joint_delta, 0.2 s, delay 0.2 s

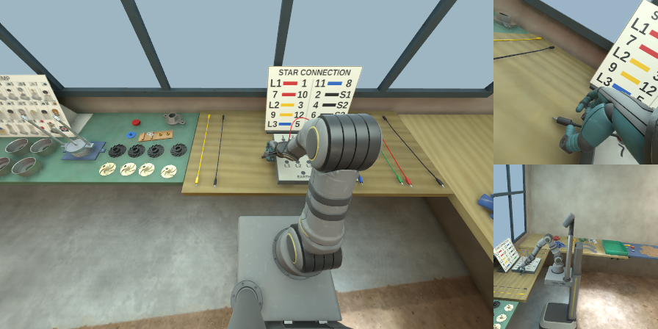R joints -6 20 -8 131 -60 -19 72, 471 63 33, 1 31 -95, 100 -1 1, 17, tips 14 19 90, 14 60 91, 6 37 62. Torso joints 525. Base. Head 0 57. Camera 9 158 664, 54 0 -84, 0 -100 0

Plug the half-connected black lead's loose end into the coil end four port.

R502511499500507488490501t500500500i500500500m500500499 B500500500 E499500
